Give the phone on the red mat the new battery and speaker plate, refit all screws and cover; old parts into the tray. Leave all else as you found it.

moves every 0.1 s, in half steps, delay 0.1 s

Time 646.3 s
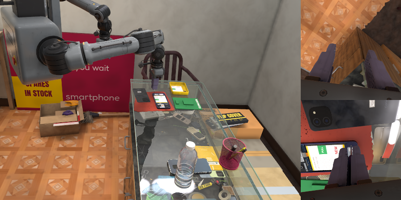C530 R521678595500600500470500595009e499589527 L440667663500600500582500557050e371572677

hold
hold
hold
hold
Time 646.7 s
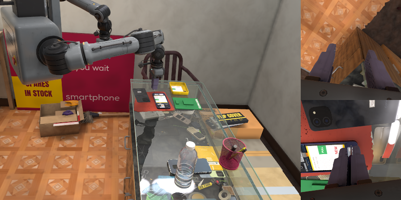C530 R521678595500600500470500595009e499589527 L440667663500600499582500557050e371572677

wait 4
R499498498
R499492498498492501500
R500492500501450502500
R502496499501406502500
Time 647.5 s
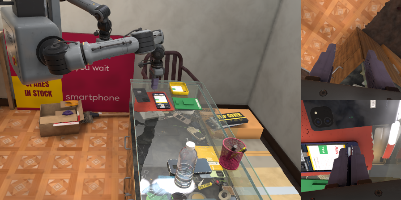C530 R520677594500600500468500595009e499589527 L439667663500600499582500557050e371572677

R503500498500386500500e491470505
R503498498500384500500
R503498498500384500500
R503500501500382500500
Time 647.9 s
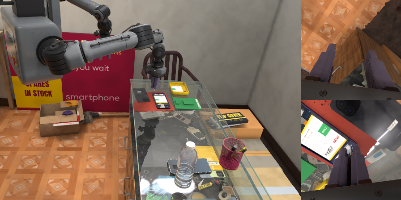C530 R521677594499600500410500543009e497583528 L440667663500600499582500557050e371572677

R503500501500384500500e487472510
R503500501500384500500
R503500501500386500500
R501500502500388500500e494490506
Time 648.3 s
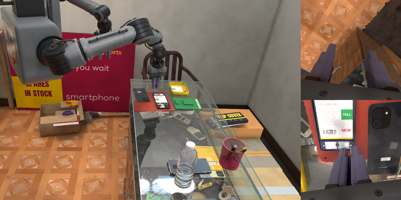C530 R522677594500600500410499456009e495578530 L440667663500600499582500557050e371572677

R502500503500390500500e498498501
R502500503500388500500e500502500
R500500504500386500500e502504499
R499500503500386500500e502504499
